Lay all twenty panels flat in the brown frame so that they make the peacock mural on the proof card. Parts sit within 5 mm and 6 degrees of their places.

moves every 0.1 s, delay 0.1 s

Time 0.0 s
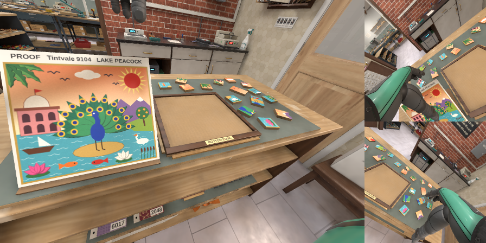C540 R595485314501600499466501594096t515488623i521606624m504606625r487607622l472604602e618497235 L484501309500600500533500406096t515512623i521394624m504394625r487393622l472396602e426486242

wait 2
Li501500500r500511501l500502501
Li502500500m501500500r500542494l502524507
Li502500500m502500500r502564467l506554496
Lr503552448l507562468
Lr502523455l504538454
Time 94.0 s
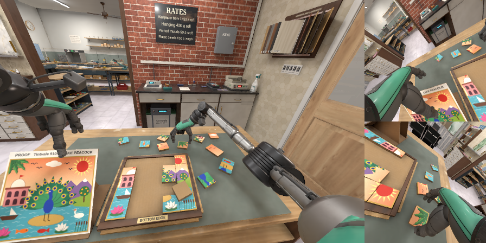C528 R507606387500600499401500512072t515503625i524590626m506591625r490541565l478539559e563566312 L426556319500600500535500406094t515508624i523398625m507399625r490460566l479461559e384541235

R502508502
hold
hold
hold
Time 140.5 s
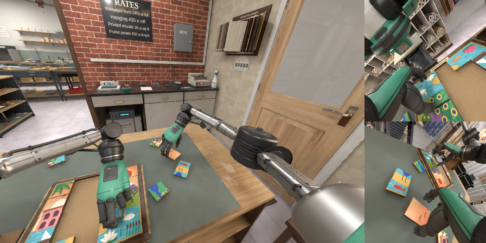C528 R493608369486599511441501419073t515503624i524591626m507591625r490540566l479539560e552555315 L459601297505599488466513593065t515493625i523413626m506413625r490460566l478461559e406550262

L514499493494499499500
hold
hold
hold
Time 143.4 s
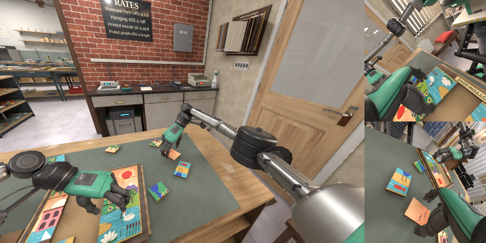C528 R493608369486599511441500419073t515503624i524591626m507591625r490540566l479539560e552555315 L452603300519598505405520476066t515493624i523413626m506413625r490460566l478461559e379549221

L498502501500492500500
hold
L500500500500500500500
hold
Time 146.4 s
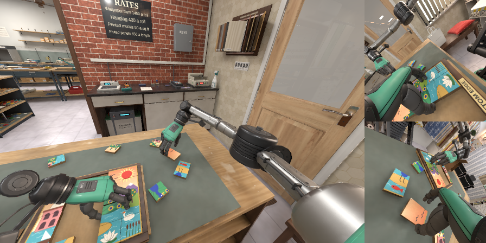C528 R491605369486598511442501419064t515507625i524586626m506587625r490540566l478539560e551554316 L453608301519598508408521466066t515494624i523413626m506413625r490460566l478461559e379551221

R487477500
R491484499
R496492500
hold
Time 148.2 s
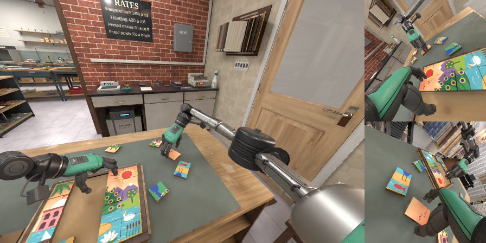C528 R493608370486599511441501419073t515503625i524591626m506591625r490540566l478539560e551556315 L430602326503599514445514418072t515497624i523410626m506409625r490460566l478461559e380543226

L450500538498465505500e508490522
L446499533498465505500e509493522
L443499528497464505500
L440499523497465505500
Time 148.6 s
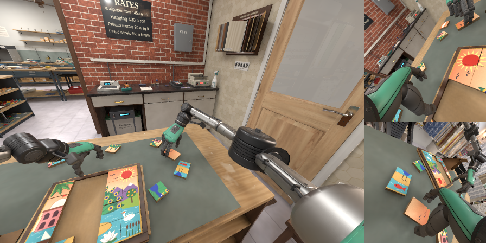C529 R493608370486599511441501419073t515503625i524591626m506591625r490540566l478539560e551556315 L411602340493599510485509402072t515497624i523410626m506409625r490460566l478461559e383540233

L438500518497465504500
L437501515496465503500
L437502514496466503500e520501531
L442504513496469502500e525503535
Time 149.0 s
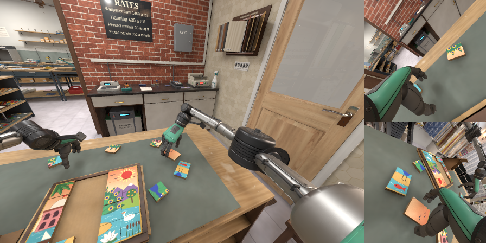C528 R493608370486599511441501419073t515503625i524591626m506591625r490540566l478539560e551556315 L385602349487599499535503406072t515497624i523410626m506409625r490460566l478461559e388541243

L450506511496473502500
L468511506497482501500
L485513502499492501500
L495509499500497501500
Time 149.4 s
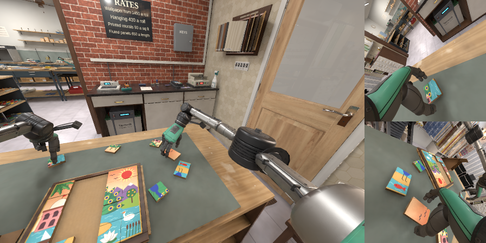C529 R493608369486599511441501419073t515503625i524591626m506591625r490540566l478539560e551556315 L364605353489599488568499426072t515497624i523410626m506409625r490460566l478461559e400545257

L499503499
L500500500500500501500
hold
hold
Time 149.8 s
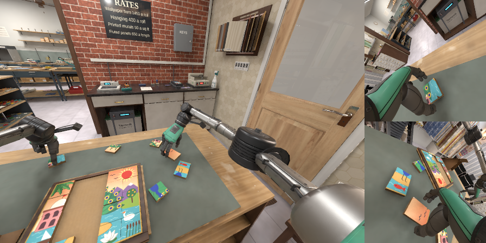C528 R493608370486599511441501419073t515503625i524591626m506591625r490540566l478539560e551556315 L364607353488599488569500427072t515497624i523410626m506409625r490460566l478461559e400545258

R500506499t500502500i500498500m500497500
R501511498501499500500i500499500m500499500
R501511499t500506500i500498500m500497500r500500498l500500498
R501508499500499500500t500503500i500497500m500498500r499500500l501500500
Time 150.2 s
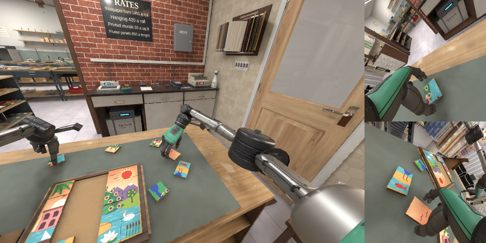C528 R493611369486598511442501419070t515504625i524590626m506589625r490540566l478539560e551557315 L364607353488598488569500427072t515497624i523410626m506409625r490460566l478461559e400545258

Rt500503500i500498500m500497500r500500499
R500501500t500499500m500499500r500500501l500500501
Rt500503500i500499500m500499500
Rt500499500
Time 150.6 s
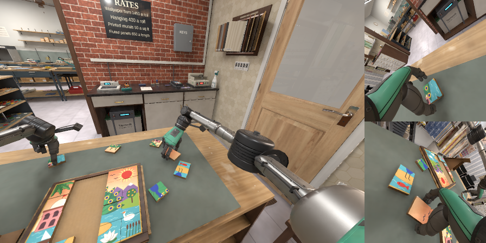C528 R493612369486598511442501418065t515507625i523588625m506587625r490540566l479539560e550557315 L364607353488598488569500427072t515497624i523410626m506409625r490460566l478461559e400545258

R500500500t500496500i500502500m500504500
R500492501t500494500i500503500e502493501
R499485501
R500487501500501500500
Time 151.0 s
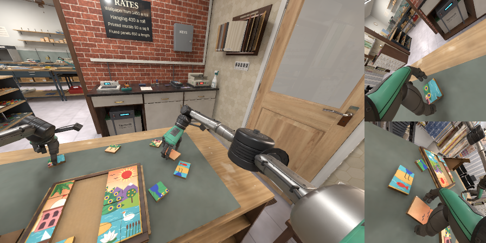C529 R493609369486598511442501418072t515503625i523591625m506590625r490540566l478539560e551555315 L364607353488598488569500427072t515497624i523410626m506409625r490460566l478461559e400545257

R502495500500502500500
hold
hold
hold
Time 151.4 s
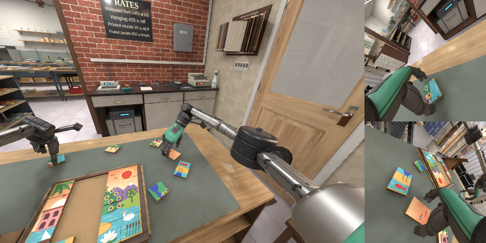C529 R493608370486598511441501419073t515503625i523591625m506590625r490540566l478539560e552555315 L364607353488598488569500427072t515497624i523410626m506409625r490460566l478461559e400545257

R500499499
hold
hold
R500505499t500502500i500497500m500497500
R499511499500499500500t500504500i500496500m500496500
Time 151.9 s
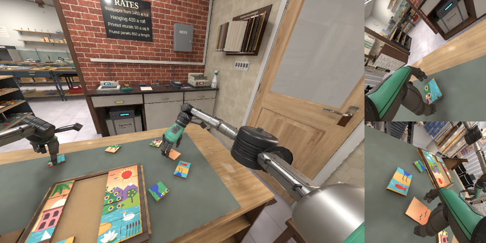C528 R493608369486598511441501419073t515503625i523591625m506590625r490540566l478539560e552555315 L364607353488598488569500427072t515497624i523410626m506409625r490460566l478461559e400545257

R499511499m500497500
R499507499500499500500t500504500m500498500r500500499l501500499
R500503500t500501500r500500501l501500500
Rt500502500i500498500m500498500r500500499
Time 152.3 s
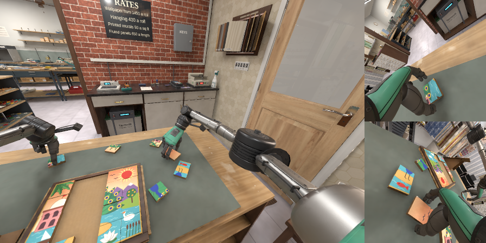C529 R493612369486598511442501418065t515507625i523587625m506587625r490540566l479539559e551557315 L364607353488598488569500427072t515497624i523410626m506409625r490460566l478461559e400545257

Rt500500499i500499500m500501500r500500501
Rt500499500m500501500
R500499500t500499500m500501500
R501492500
R501484501
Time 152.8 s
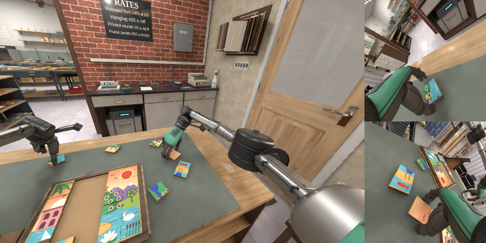C529 R493612369486599511442501419065t515506624i523587625m506587625r490540567l479539560e550557315 L364607353488598488569500427072t515497624i523410626m506409625r490460566l478461559e400545257

R498482501
R494483500
R489479499
R485474499
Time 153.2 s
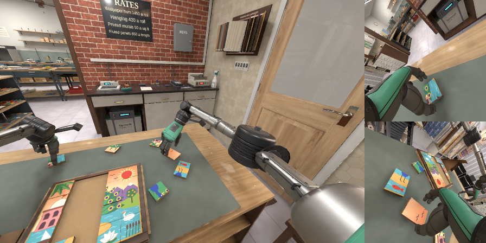C529 R491603369486598511442501419065t515507624i523586625m506587625r490540567l479539560e549553315 L364607353488598488569500427072t515497624i523410626m506409625r490460566l478461559e400545257

R486477498
R491484498
R496492499
R499497500
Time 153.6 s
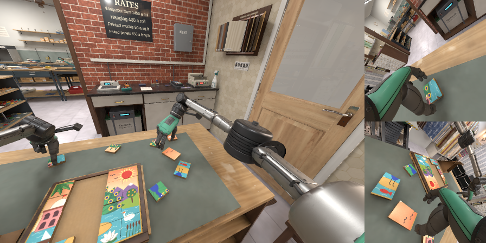C528 R486596369486598511442501419065t515507624i523586625m506587625r490540567l479539560e546550316 L364607353488598488569500427072t515497624i523410626m506409625r490460566l478461559e400545258

hold
hold
R503505500t500497500i500503500m500503500
R507511500t500496500i500504500m500504500
R512520501
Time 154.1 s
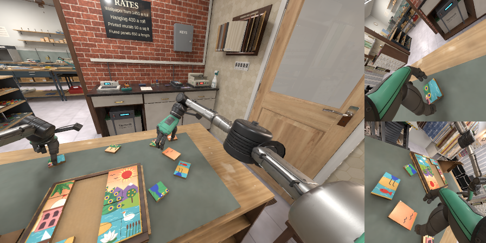C528 R488598369486598511442501419069t515505624i523589625m506589625r490540567l479539560e547551316 L364607353488598488569500427072t515497624i523410626m506409625r490460566l478461559e400545258

R514526501500501500500
R512523501e510508499
R509515500
R504507500
